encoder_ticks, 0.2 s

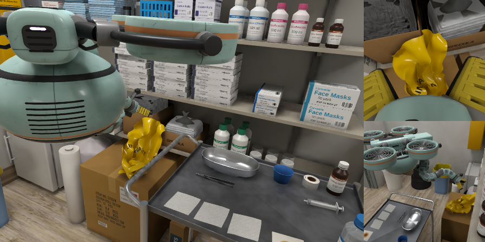R joints 42 0 28 34 28 -25 -136, 530 -304 861, 52 -60 -61, -76 -66 0, 87. Torso joints 567. Camera -709 -81 1348, 86 -33 -39, -33 -94 6
2525,2047,2367,2430,2365,1766,498,87,567

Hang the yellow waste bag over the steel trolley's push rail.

2543,2052,2366,2437,2381,1757,491,87,542
